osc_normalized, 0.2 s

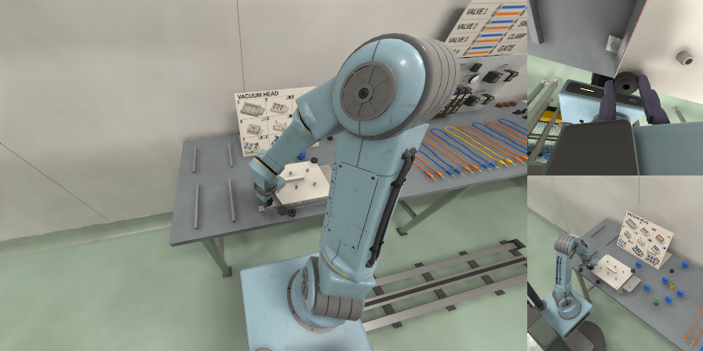R 353 87 80, 1 0 -100, 53 -85 0, 29. Base. Camera 16 168 625, 65 -14 -75, -21 -98 0

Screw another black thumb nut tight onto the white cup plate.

[0.035, 0.013, 0.000, -0.004, 0.014, -0.653, 0.48, 0.000, 0.000, 0.000]
